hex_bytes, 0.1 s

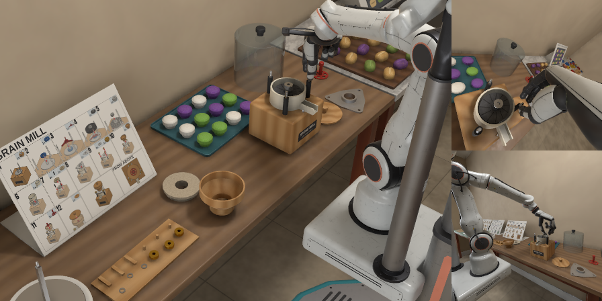R 269 1045 1673, -1 100 5, 8 -5 100, 17, tips 21 47 176, 34 86 179, 9 86 178, -14 58 90, -31 56 82. Base. Camera 1275, 1 63 78, 100 -1 0

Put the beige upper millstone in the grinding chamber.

8018027D3800800800DF380080080080080080080080080080080180D800800800800800800
